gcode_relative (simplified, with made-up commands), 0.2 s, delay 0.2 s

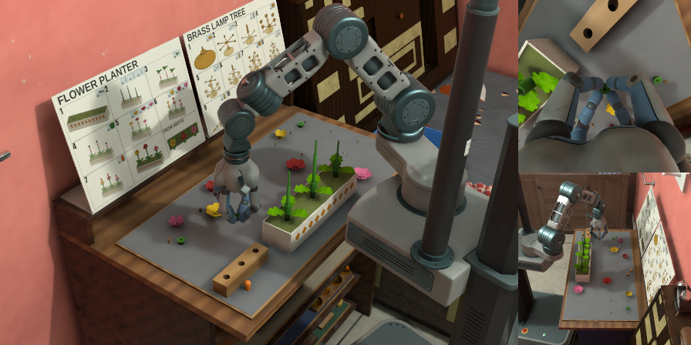R 385 309 95, 0 1 -100, 97 26 0, 16, tips 0 -16 157, 17 0 157, 0 18 157, -18 0 157. Camera -588 1130 1089, 61 -56 -57, -67 -74 1

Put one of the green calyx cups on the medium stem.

G91 G1 X-11.1 Y-15.1 Z31.4 A0.3 B-0.2 C6.9 S13.4
